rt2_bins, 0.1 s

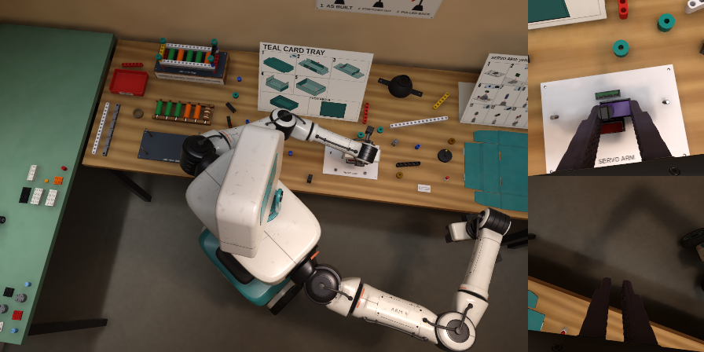R 469 -440 239, 0 -1 -100, -79 62 0, 16. L 544 -7 39, 27 21 -94, 62 -79 0, 39. Base. Camera -59 -203 1524, 18 25 -95, 72 -69 -4

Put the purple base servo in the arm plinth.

0 128 128 128 128 128 128 224 128 128 127 128 128 128 200 128 128 128
